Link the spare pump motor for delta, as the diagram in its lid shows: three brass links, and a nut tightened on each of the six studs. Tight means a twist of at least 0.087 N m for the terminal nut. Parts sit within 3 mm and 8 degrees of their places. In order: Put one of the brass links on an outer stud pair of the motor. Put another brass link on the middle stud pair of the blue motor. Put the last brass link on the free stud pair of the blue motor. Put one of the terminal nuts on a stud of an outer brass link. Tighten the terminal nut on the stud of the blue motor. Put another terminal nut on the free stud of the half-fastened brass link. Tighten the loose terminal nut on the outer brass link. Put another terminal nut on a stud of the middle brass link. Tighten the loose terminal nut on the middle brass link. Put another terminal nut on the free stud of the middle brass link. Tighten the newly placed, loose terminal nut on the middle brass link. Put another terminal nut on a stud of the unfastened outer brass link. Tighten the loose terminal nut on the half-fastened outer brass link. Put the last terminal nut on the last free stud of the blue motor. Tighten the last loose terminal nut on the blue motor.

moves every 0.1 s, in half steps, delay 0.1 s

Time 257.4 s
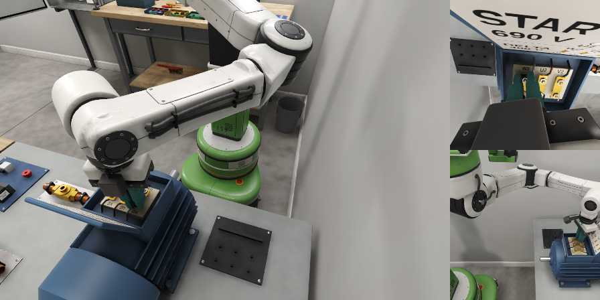C545 R456604313500600500403500523009e525546358

R500498502500620500500e500476492
R500498502500618498500
R500498502500614498500
R500498500500614500500
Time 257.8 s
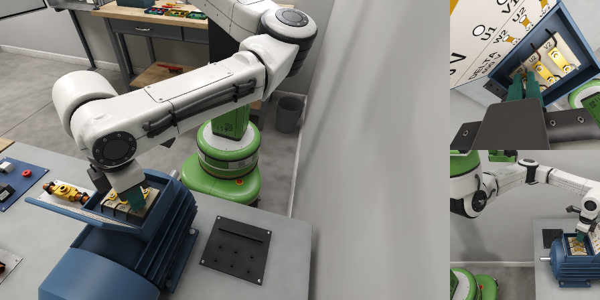C545 R456604313500600500464500593009e526541357

R500498500502618500500
R500498500500620500500
R500498500500618500500
R500498500500618500500e502478496
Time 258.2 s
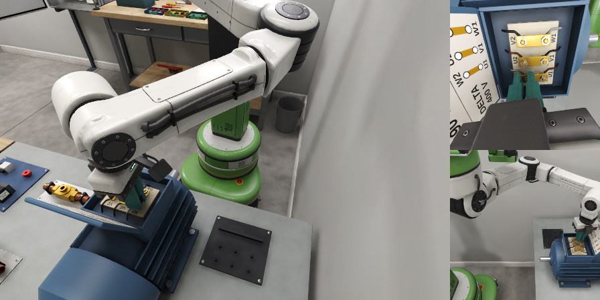C545 R456604313500600500548500588009e526539357

R500498500500618500500
R500498500500620500500
R500498500500620500500e500482496
R500498500500618500500
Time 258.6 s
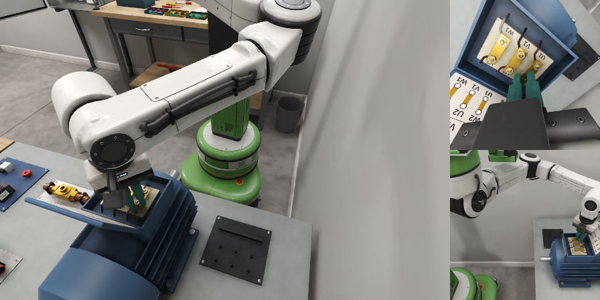C545 R456605313500600500595500530009e526535356

R500498500500618500500
R500498500500588500500
R500498500500542500500
hold
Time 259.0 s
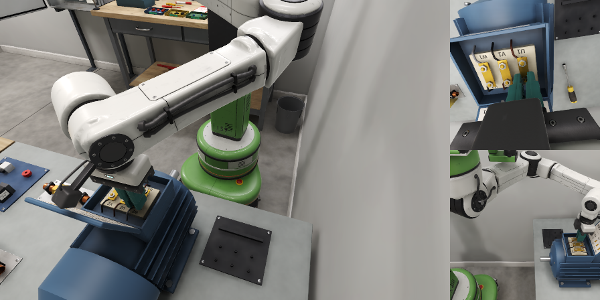C545 R456605313500600500595500470009e526533355

hold
R500498500500500500510
R500498500500500500507
hold
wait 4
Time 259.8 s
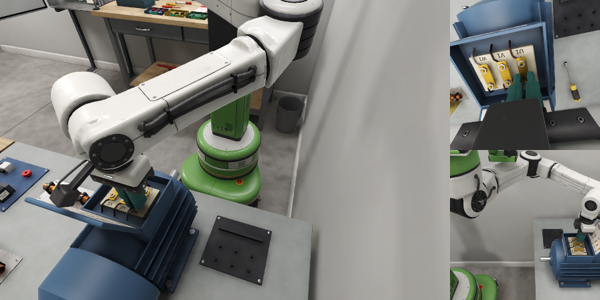C545 R456604313500600500595500469014e526533355

hold
hold
R500500502500470500500
R500500502498422500500
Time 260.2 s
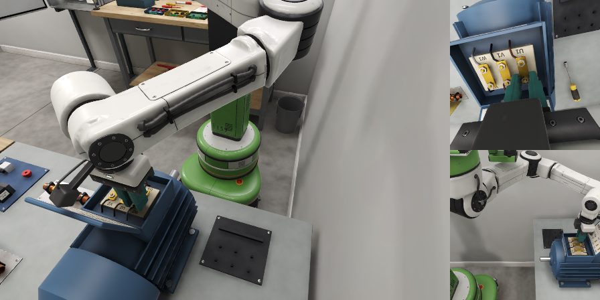C545 R456604313500600500597500477016e526534355

R500498500498392500500
R500498500500382500500
R500500500500382500500e500518504
R500500502500382500500
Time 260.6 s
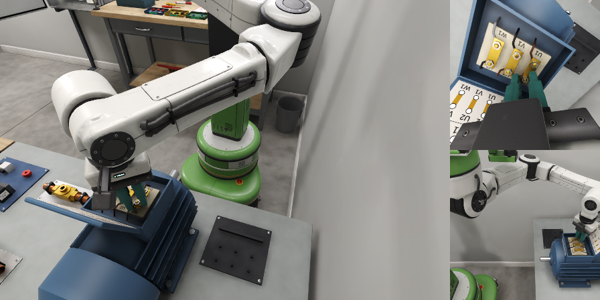C545 R456604313500600500583500556016e526538357

R500500502500382500500
R500500500500380500500e498518504
R500500500500380500500
R500498500500382500500
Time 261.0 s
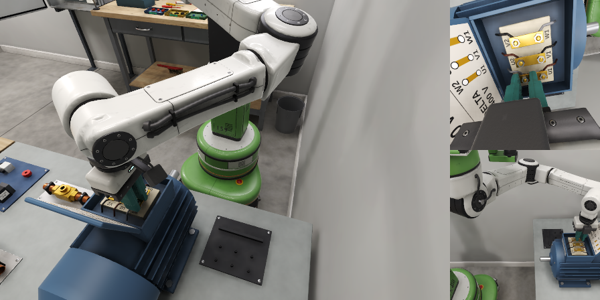C545 R456604313500600500510500599016e526542358

R500500502500382500500e496522504
R500500500500380500500
R500498500500380500500
R500500500500382500500e494524504
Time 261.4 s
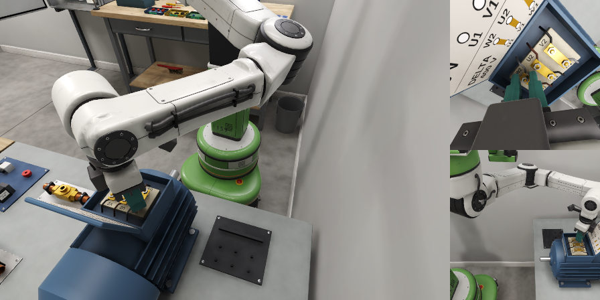C545 R456604313500600500423500564016e525548359

R500500502500382500500
R500500502500382500500
R498498500500382500500e492528506
R498500500500380500500
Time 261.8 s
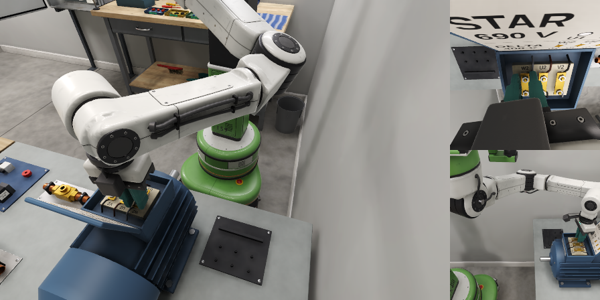C545 R456604313500600500402500482016e523554361

R500500500500380500500
R500500500500382500500e488532509
R500498500500382500500
R500500500500382500500e486532509
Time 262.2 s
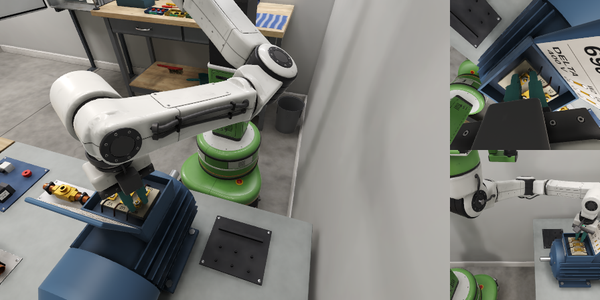C545 R456604314500600500441500419016e521561362

R500500500500382500500
R500498500500382500500
R498500500500410500500e484526507
R498500500500458500500
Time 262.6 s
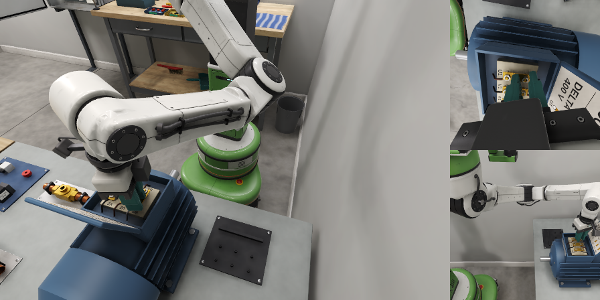C545 R456604313500600500517500401016e517568364

hold
hold
R500500500500500500484
hold
hold
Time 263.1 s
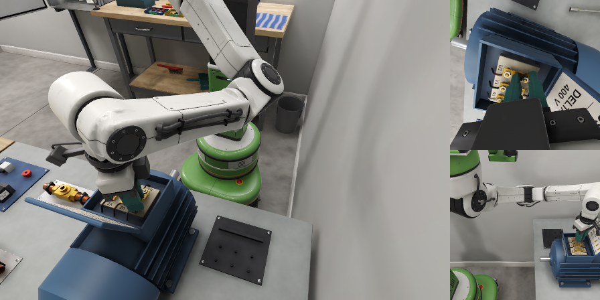C545 R456604313500600500521500402010e517568364

hold
hold
hold
R500498500500512500500e508488496
R500498500500552500500e531440482
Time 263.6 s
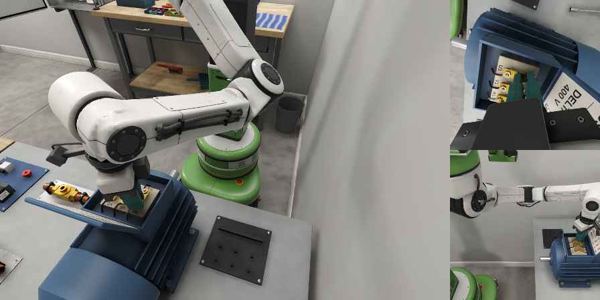C545 R456604313500600500520500402009e517568364

R500498500500592500500e545400473
R502498500500610500500e533412478
R502498500498614498500
R500498500498614498500e510464491
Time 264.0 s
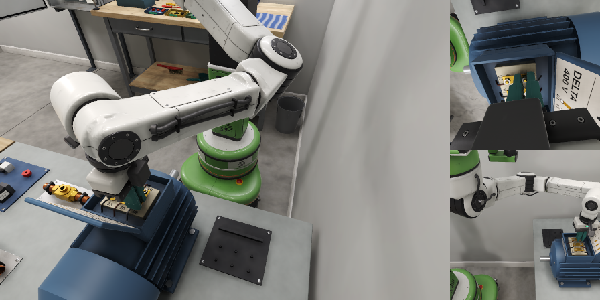C545 R456604314500600500447500415009e524552360

R500498500500614500500
R500498500500614500500e506472494
R500498500500614500500
R500498500500614500500e504474494
